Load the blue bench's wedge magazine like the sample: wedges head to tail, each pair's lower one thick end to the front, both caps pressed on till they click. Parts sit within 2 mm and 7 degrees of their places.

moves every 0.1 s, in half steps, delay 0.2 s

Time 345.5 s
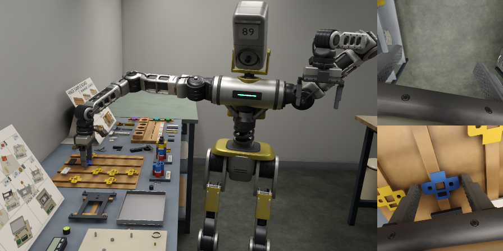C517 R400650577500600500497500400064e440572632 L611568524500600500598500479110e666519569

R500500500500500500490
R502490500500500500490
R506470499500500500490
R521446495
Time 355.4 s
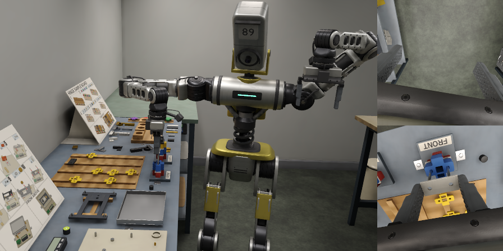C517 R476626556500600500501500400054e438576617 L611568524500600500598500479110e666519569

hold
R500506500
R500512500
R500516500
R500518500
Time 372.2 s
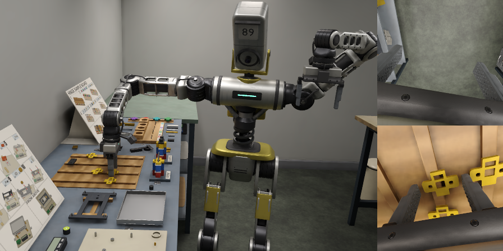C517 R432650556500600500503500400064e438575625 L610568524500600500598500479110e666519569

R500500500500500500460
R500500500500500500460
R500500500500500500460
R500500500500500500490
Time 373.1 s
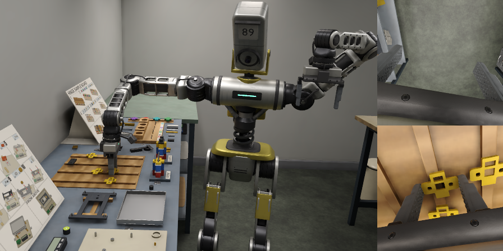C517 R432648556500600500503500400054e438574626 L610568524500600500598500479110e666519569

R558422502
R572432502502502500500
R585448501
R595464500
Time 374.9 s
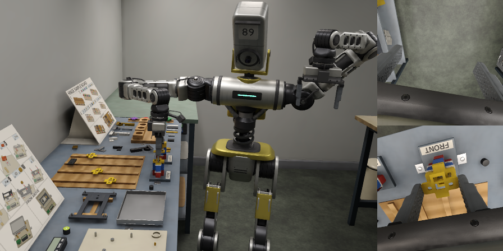C517 R477626556500600500501500400054e438577616 L611568524500600500598500479110e666519569

R500514500
R500514500
R500520500
R500526500
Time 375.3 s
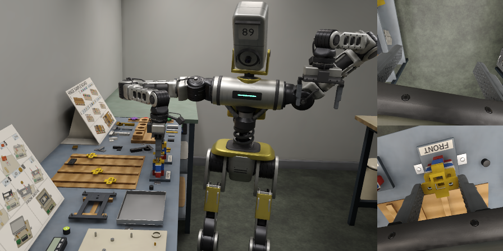C517 R477628556500600500501500400054e438578616 L611568524500600500598500479110e666519569

R500526500
R500520500
R500512500
R500504500
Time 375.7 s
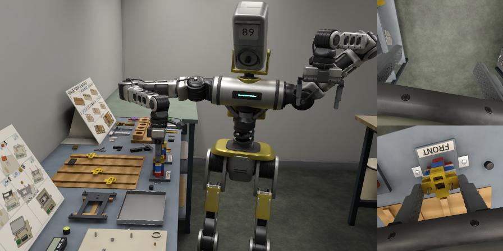C517 R477633556500600500501500400054e438579617 L611568524500600500598500479110e666519569

hold
hold
R500500500500500500510
hold
hold
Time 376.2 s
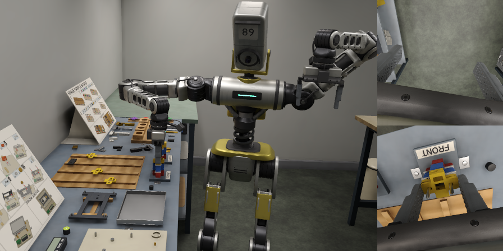C517 R477635556500600500501500400054e438579617 L611568524500600500598500479110e666519569

hold
R490496501
R471488502
R446486509
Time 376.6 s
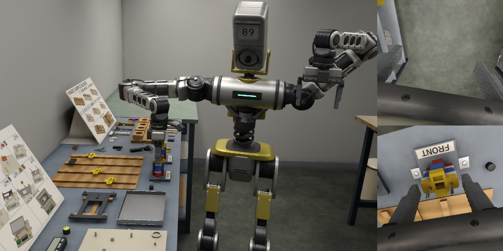C517 R477635556500600500501500400064e438579617 L611568524500600500598500479110e666519569

R420492522
R406500536
R403506544e514460577
R405510550e519466569
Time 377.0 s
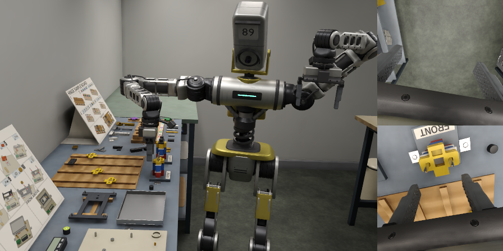C517 R466633558500600500501500400064e438574625 L611568524500600500598500479110e666519569

R404512552
R406514554
R406514554
R408514554
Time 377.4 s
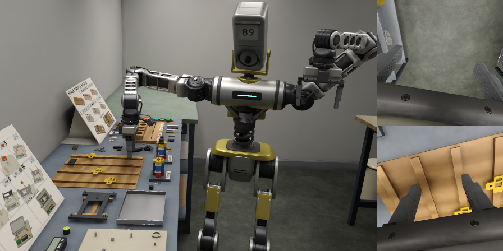C517 R445635569500600500501500400064e442566640 L611568524500600500598500479110e666519569

R408516556
R408516556e510496519
R410518557e505502511
R412518555e501502504
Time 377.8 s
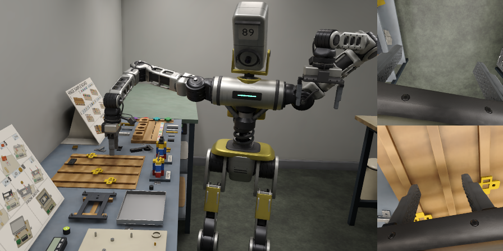C517 R425638581500600500501500400064e446561647 L611568524500600500598500479110e666519569

R414518553e498504498
R428516543e497510496
R450512530
R472508516
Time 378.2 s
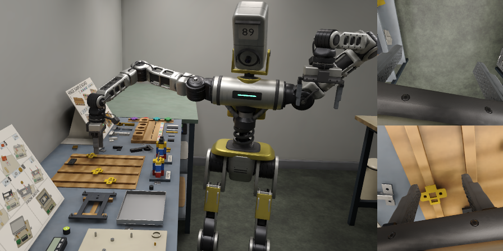C517 R406642593500600500501500400064e446562648 L611568524500600500598500479110e666519569

R489504507
R498500502
hold
hold
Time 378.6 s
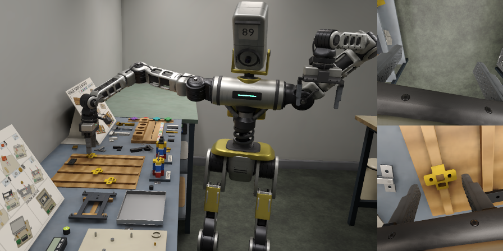C517 R399644598500600500501500400064e446563647 L611568524500600500598500479110e666519569

R500516500
R500532498
R500534498
R500528500
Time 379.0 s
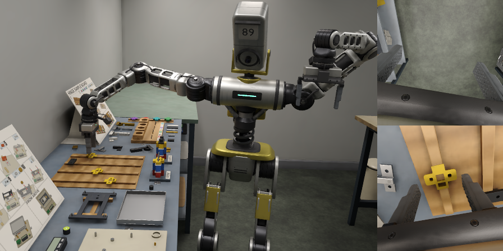C517 R399645598500600500501500400064e445563646 L611568524500600500598500479110e666519569

hold
R502506500
hold
R500500502500500500460
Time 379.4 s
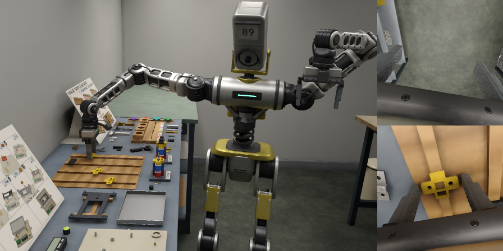C517 R399651598500600500501500400064e444565644 L611568524500600500598500479110e666519569

R500498502498500500460
R500500500500500500460
R500500498500500500490
R502490498500500500490
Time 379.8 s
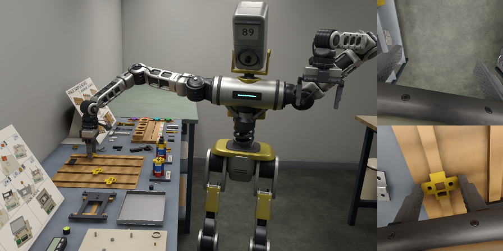C517 R399651598500600500501500400054e444564645 L611568524500600500598500479110e666519569

R504470499500500500490
R519450490
R539436479
R559432469
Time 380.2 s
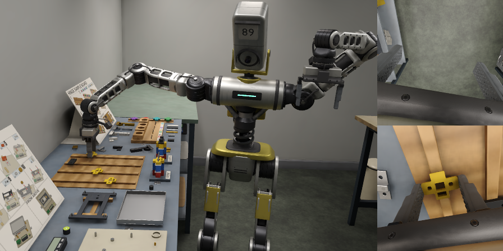C517 R400648598500600500501500400054e445564646 L610568524500600500598500479110e666519569

R571438463500500500500
R582450458e510492515
R587460455e503502506
R589466451
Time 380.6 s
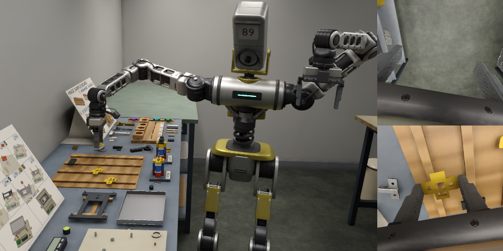C517 R411634591499600500501500400054e448559650 L611568524500600500598500479110e666519569

R591472452
R593478452
R593482452
R593486450
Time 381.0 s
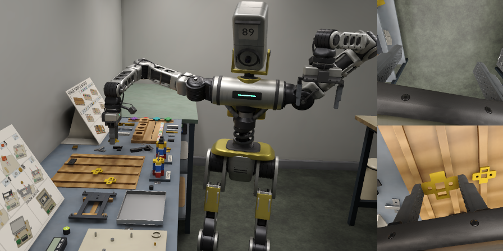C517 R430626581499600500501500400054e448559650 L611568524500600500598500479110e666519569

R593490450
R593494450
R593500450
R591504452
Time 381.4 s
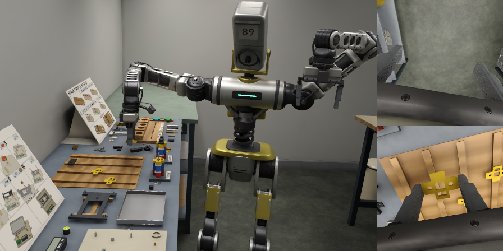C517 R450623570499600500501500400054e444563642 L611568524500600500598500479110e666519569

R587510455
R571514463
R550516472
R528514486
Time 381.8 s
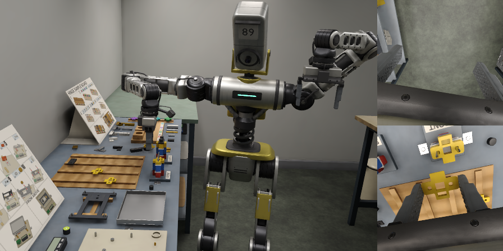C517 R470624560500600500502500400054e438573625 L611568524500600500598500479110e666519569

R511508495
hold
hold
R502500498
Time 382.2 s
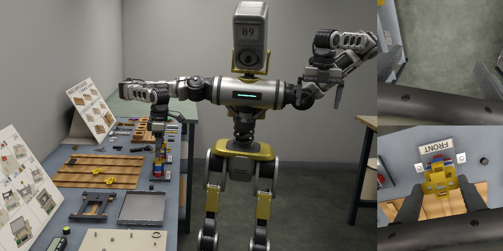C517 R477626556500600500501500400054e438578616 L611568524500600500598500479110e666519569

R504502499
R502506498
R500512500
R500518500
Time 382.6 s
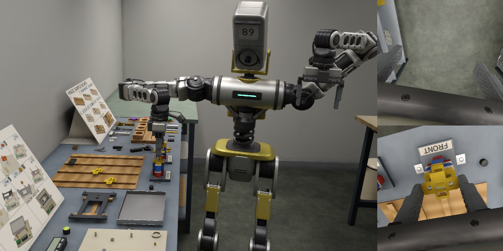C517 R477627556500600500501500400054e438579616 L611568524500600500598500479110e666519569

R500522500
R502528498
R502532498
R502520498
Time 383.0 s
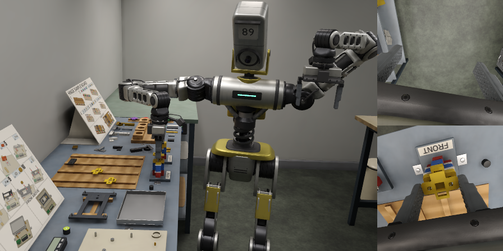C517 R477630556499600500501500400054e438579616 L610568524500600500598500479110e666519569

hold
hold
hold
R500500500500500500500
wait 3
R500500500500500500510
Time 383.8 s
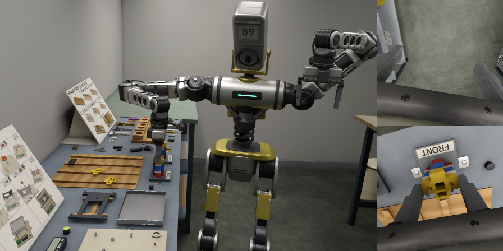C517 R477634556499600500501500400054e438580616 L611568524500600500598500479110e666519569

hold
hold
hold
R494498499
R478490499
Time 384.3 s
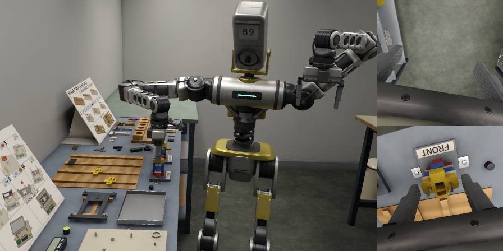C517 R477634556499600500501500400064e438580616 L611568524500600500598500479110e666519569

R456488498
R430492499498502500500
R409502500
R399510503500504500500
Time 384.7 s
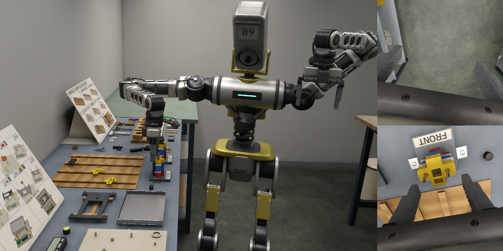C517 R470632556499600500501500400064e438578619 L611568524500600500598500479110e666519569

R397516502500504500500
R399520503500504500500
R399522503500506500500
R397524504500506500500
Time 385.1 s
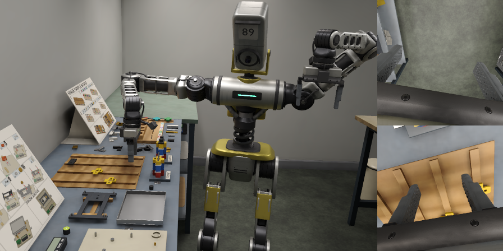C517 R449635556500600500498500400064e439572627 L611568524500600500598500479110e666519569

R400526505500504502500
R407528502500504502500
R419526501
R441518502500502500500
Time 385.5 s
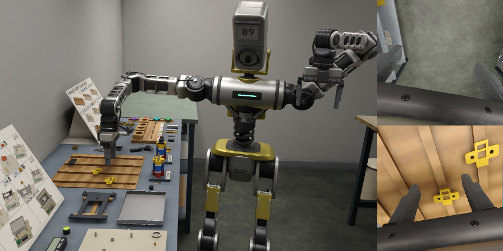C517 R427640558500600500495500400064e439572628 L610568524500600500598500479110e666519569

R464512501
hold
hold
hold
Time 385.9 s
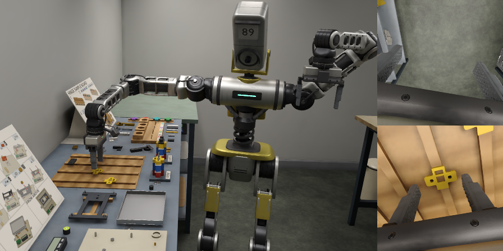C517 R416644558501600500493500400064e438574625 L611568524500600500598500479110e666519569

hold
R500516500
R500532500
R500534500
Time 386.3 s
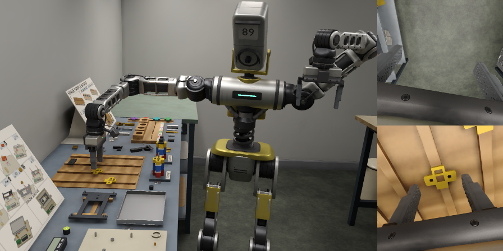C517 R416644558500600500493500400064e438574625 L611568524500600500598500479110e666519569

R500526500
R500516500
hold
hold
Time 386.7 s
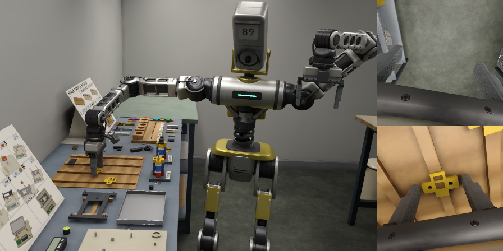C517 R416650558500600500493500400064e438576624 L611568524500600500598500479110e666519569

R500498500500500500460
R500498500500500500460
R500500500500500502490
R500500500500500500490
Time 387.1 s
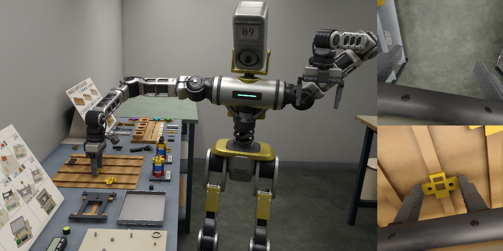C517 R416651558500600500493500400054e438576624 L611568524500600500598500479110e666519569

R500496500500500500490
R502480498
R508460499
R522438499500498500500
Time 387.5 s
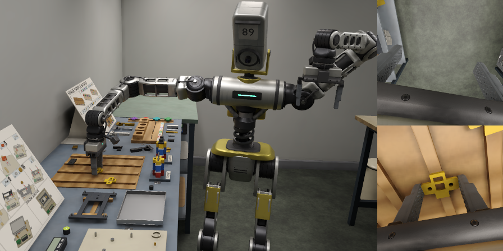C517 R416650558500600500493500400054e438576624 L610568524500600500598500479110e666519569

R540424499
R563424500500498500500
R579432498500496498500
R589446498502496498500
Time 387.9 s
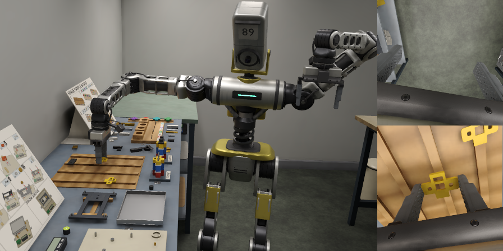C517 R422636558499600499494499400054e439572627 L610568524500600500598500479110e666519569

R597460497502496498500
R601472497500496500500
R603478498500496500500
R605488498500496498500
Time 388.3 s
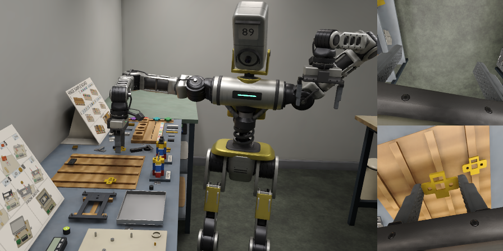C517 R442625557499600500497500400054e439570629 L611568524500600500598500479110e666519569

R605496496500496498500
R601504497
R591512498500498498500
R567518499e499520460
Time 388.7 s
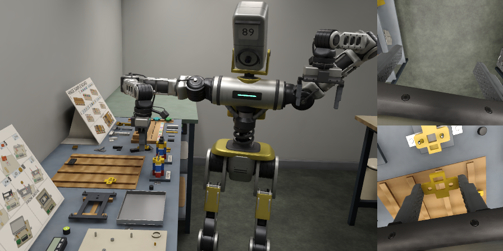C517 R464623556499600500500500400054e438574624 L611568524500600500598500479110e666519569

R543518498
R520510499
hold
hold
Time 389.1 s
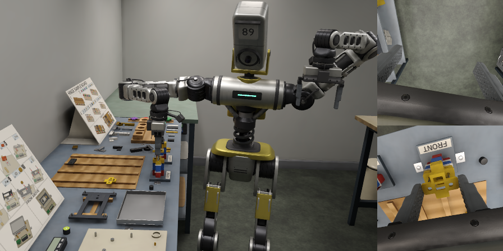C517 R477626556500600500501500400054e438579616 L611568524500600500598500479110e666519569

hold
hold
R498502502
R497508504
R500512502500498500500
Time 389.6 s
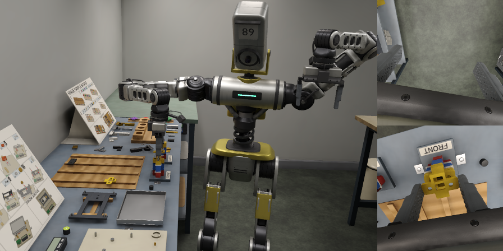C517 R477626556500600500501500400054e438579616 L611568524500600500598500479110e666519569

R500516500
R500520500
R500524500
R500524500
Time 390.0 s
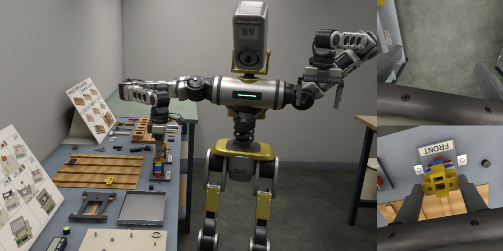C517 R477629556500600500502500400054e438579617 L611568524500600500598500479110e666519569

R500516500
hold
hold
hold
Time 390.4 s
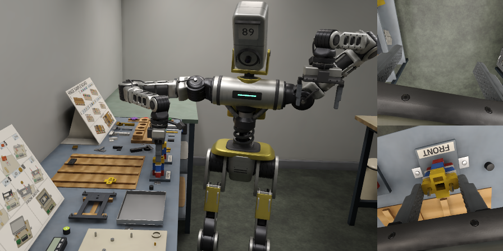C517 R477633556500600500502500400054e438580617 L611568524500600500598500479110e666519569

R500498500500500500510
hold
hold
hold
hold
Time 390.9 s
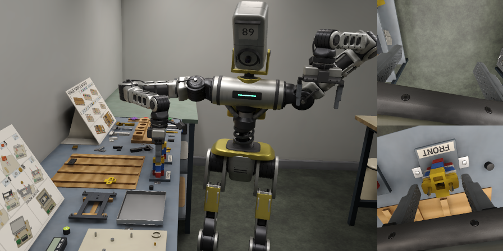C517 R477633556500600500502500400064e438580617 L611568524500600500598500479110e666519569

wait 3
R490498499
R474490499
R450488493
R428496482
R422504478500512500500
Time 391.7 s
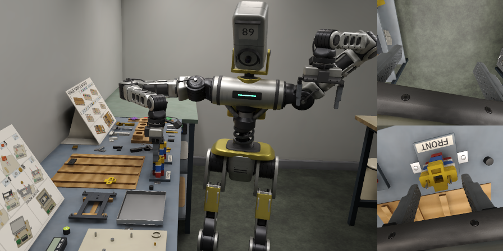C517 R473632556500600500502500400064e438578618 L611568524500600500598500479110e666519569

R432510477500534502500
R450512479500558502500
R466512483498578500500
R474508486498592500500
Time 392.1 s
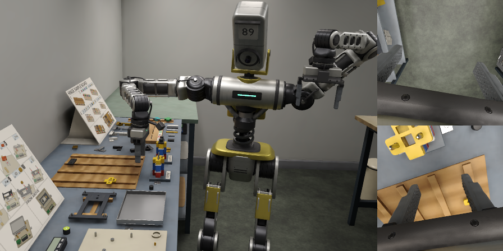C517 R458633552500600500485500401064e438577621 L610568524500600500598500479110e666519569

R476508487500596500500
R476508487500596500500
R476510487500596500500
R478510487500596500500
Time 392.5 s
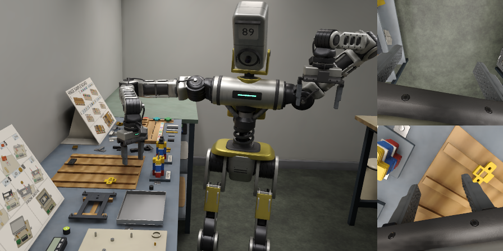C517 R452635549500600500426500432064e438578620 L611568524500600500598500479110e666519569

R478510487500594500500
R476508487500594502500
R476508487500596502500
R478510487498596500500
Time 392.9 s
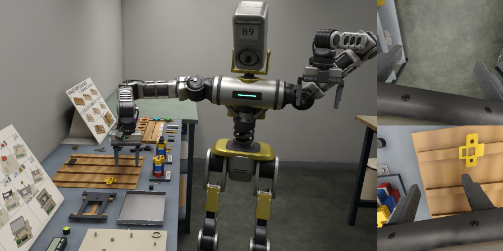C517 R447637546500600500400500496064e438580618 L611568524500600500598500479110e666519569

R478510487498596500500
R478510487500596500500
R478510487500596500500
R476512485500596500500e500502484
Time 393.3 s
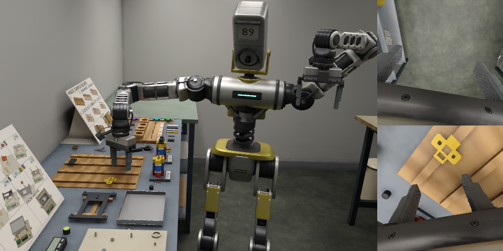C517 R442639543500600499422500563064e438582616 L611568524500600500598500479110e666519569

R476512485500596500500e500502482
R474512484500580500500e502508486
R474514486500552500500e504514488
R479512489500526500500e502508486
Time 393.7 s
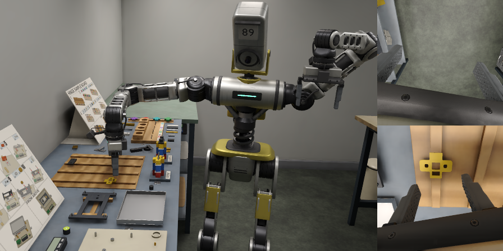C517 R437641540500600500481500598064e438583612 L611568524500600500598500479110e666519569

R489506494e501504494
hold
hold
hold
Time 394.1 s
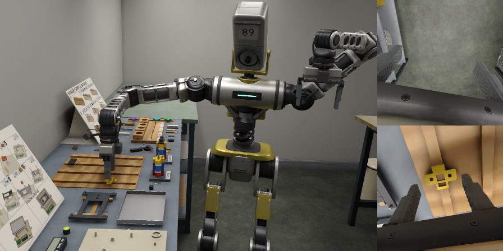C517 R433643538500600500499500600064e439585610 L611568524500600500598500479110e666519569

R500518500
R498532500
R498534500
R500526500
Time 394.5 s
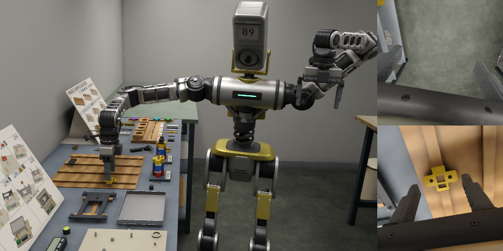C517 R433646538500600500498500600064e439585610 L611568524500600500598500479110e666519569

R500516500
R500506500
hold
R500500500500500500460
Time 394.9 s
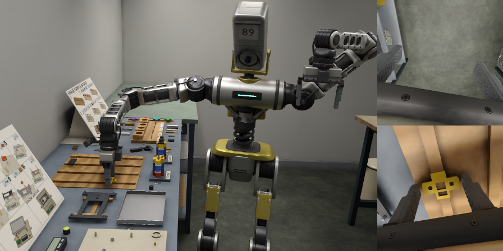C517 R433651538500600500498500600064e439587609 L611568524500600500598500479110e666519569

R500500500500500500460
R500500500500500500490
R500500500500500500490
R500500500500500500490
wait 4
R502480500
R504460503500498500500
